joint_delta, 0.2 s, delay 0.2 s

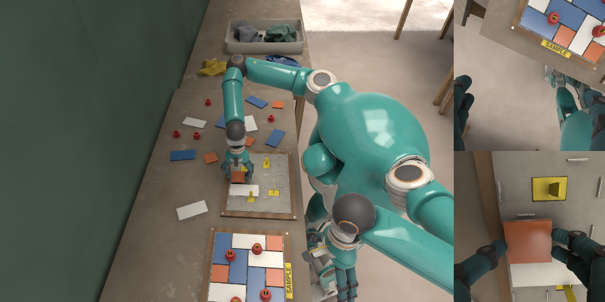R joints 89 66 -84 122 88 -74 -83, 377 -174 47, -1 2 -100, -93 37 1, 50, tips 0 -34 145, 12 33 147, -12 33 146. L joints 83 101 -43 121 -62 105 -43, 322 346 284, 0 0 -100, 0 -100 0, 126, tips 0 75 145, 12 -74 147, -12 -74 147. Torso joints 475. Base. Camera 598 570 995, -16 -67 -72, -96 29 -5

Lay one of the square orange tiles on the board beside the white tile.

R491490494491487503501485t500509498i500492499m500493499 B500500500
